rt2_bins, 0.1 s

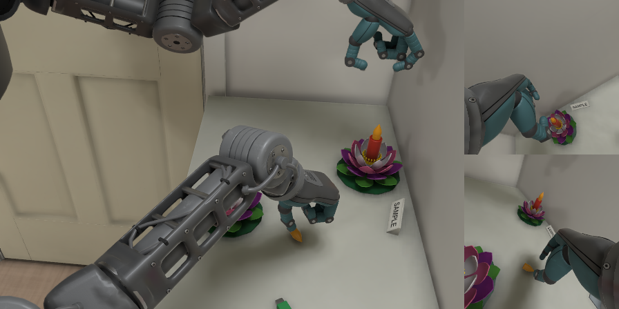R 595 -27 57, -3 4 -100, 86 50 0, 13, tips 15 28 124, 15 68 125, 6 43 74, -10 40 66. L 703 146 245, 0 -6 -100, -100 -1 0, 25, tips 16 -19 107, 16 -75 107, 6 -43 74, -10 -40 66. Base. Camera 540 -572 647, -9 76 -64, 99 11 0

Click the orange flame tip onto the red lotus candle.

0 130 125 127 149 141 129 215 128 128 128 128 128 128 128 128 128 128 128 128 128 128 128 128 128 128 189 128 128 128 128 128 128 128 128 128 128 128 128 128 128 128
